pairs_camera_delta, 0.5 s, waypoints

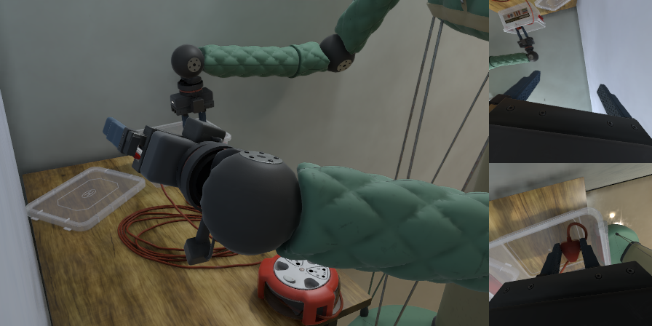R -141 -87 1268, 5 87 48, 87 -27 41, 36. L -106 -27 543, -54 -29 79, -77 -21 -61, 110. Camera 1326, 3 -90 -44

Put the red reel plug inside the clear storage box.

R: position x=+4 y=+40 z=+24 rotation rx=+0.2 ry=-0.2 rz=-0.7 grip=-11 | L: position x=+1 y=+0 z=+0 rotation rx=+0.0 ry=+0.0 rz=+0.1
